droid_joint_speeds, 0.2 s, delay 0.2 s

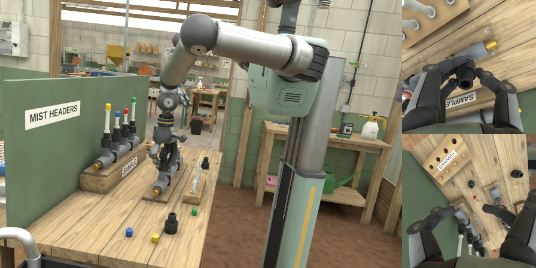R joints 133 69 -130 117 -84 12 -8, 436 -401 282, 0 0 -100, -78 62 0, 47, tips 0 -33 129, 23 103 129, 0 31 130, -23 103 129. L joints 98 15 -120 103 -61 2 39, 469 56 117, -1 0 -100, 73 69 -1, 31, tips 0 20 143, 23 -14 144, 0 -29 147, -23 -12 143. Torso joints 818. Base. Camera 512 1092 483, -16 -96 -22, -98 14 12

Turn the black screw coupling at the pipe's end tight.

[-0.01, -0.01, 0.00, 0.00, 0.01, 0.00, 0.01, 0.63, 0.000, 0.000, 0.000, 0.000, 0.000, 0.000, 0.000, 0.000, 0.000, 0.000, 0.000, 0.000, 0.15, -0.14, -0.23, -0.01, 0.24, 0.12, -1.80, 0.87, 0.000, -0.037, -0.023, 0.000, 0.019, -0.004, 0.000, 0.016, -0.009, 0.000, 0.017, -0.008, 0.003, 0.000, 0.000, 0.00]
